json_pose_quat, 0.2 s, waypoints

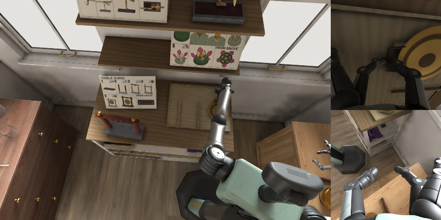R 489 -307 311, 17 60 -78, 98 -2 20, 38, tips 0 -29 145, 23 102 129, 0 27 147, -23 100 131. L 675 369 30, -10 -5 -99, -88 -46 11, 2, tips 0 14 144, 23 -102 129, 0 -6 146, -23 -103 129. Base. Camera -164 347 1479, 33 22 -92, 55 -84 0
{"right": {"position": [0.489, -0.307, 0.311], "rotation": [0.152, -0.650, -0.684, -0.293], "gripper": 0.038, "thumb": [0.000, -0.029, 0.145], "index": [0.023, 0.102, 0.129], "middle": [0.000, 0.027, 0.147], "ring": [-0.023, 0.100, 0.131]}, "left": {"position": [0.675, 0.369, 0.030], "rotation": [0.045, 0.854, -0.518, -0.030], "gripper": 0.002, "thumb": [0.000, 0.014, 0.144], "index": [0.023, -0.102, 0.129], "middle": [0.000, -0.006, 0.146], "ring": [-0.023, -0.103, 0.129]}, "base": [0.000, 0.000, 0.000]}

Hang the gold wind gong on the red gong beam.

{"right": {"rotation": [0.151, -0.647, -0.688, -0.291], "ring": [-0.023, 0.104, 0.128]}, "left": {"position": [0.675, 0.370, 0.029], "rotation": [0.040, 0.851, -0.522, -0.032], "gripper": 0.000, "thumb": [0.000, 0.003, 0.140], "index": [0.023, -0.096, 0.134], "middle": [0.000, 0.008, 0.138], "ring": [-0.023, -0.097, 0.134]}}
